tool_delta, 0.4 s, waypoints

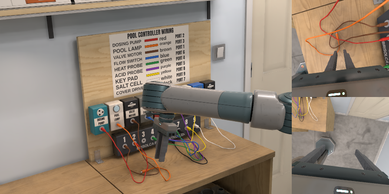R 765 223 1730, 0 100 0, 85 0 53, 128. L 21 736 1529, -20 97 -11, -45 1 89, 26. Base. Camera 783, -2 29 96, 100 5 0

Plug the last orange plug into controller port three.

R500501500500500500500 L498501515499498499500
